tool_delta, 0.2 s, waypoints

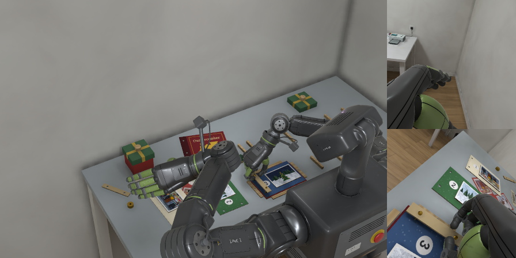R 217 1425 1422, 1 100 -2, -84 0 -54, 6, tips 18 31 107, 18 60 108, 6 45 63, -10 43 56, -22 42 50. L -123 1035 1051, -60 62 50, 73 17 67, 96, tips 15 12 123, 21 -106 124, 4 -106 125, -13 -107 122, -28 -104 102. Base. Camera 2250, 0 64 77, 100 0 0

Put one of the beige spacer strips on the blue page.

R500500502499500500494t499503498i501494497m500500500r500500500l500500500 B500500500
